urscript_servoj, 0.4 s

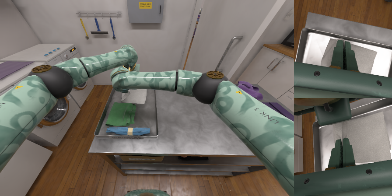R joints 96 -6 -96 71 67 -83 116, 620 116 120, 72 11 -69, 1 -99 -14, 3. L joints 98 10 -93 54 88 -84 -108, 719 110 120, 51 12 -85, 0 -99 -14, 3. Torso joints 299. Base. Head 0 45. Camera 163 0 477, 71 0 -71, 0 -100 0
servoj([1.6690, -0.1064, -1.6801, 1.2454, 1.1698, -1.4569, 2.0208]) # right
rq_move(249) # right
servoj([1.7100, 0.1689, -1.6201, 0.9439, 1.5340, -1.4739, -1.8837]) # left
rq_move(248) # left
set_torso([0.299])
set_base([0.000, 0.000, 0.0000])
set_head([-0.0001, 0.7858])

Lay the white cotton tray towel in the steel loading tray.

servoj([1.6526, -0.0163, -1.7201, 1.3455, 1.1328, -1.4400, 2.0517]) # right
rq_move(255) # right
servoj([1.6718, 0.0908, -1.6280, 0.8783, 1.4870, -1.4265, -1.8635]) # left
rq_move(255) # left
set_base([0.000, 0.000, 0.0001])
set_head([-0.0013, 0.7860])
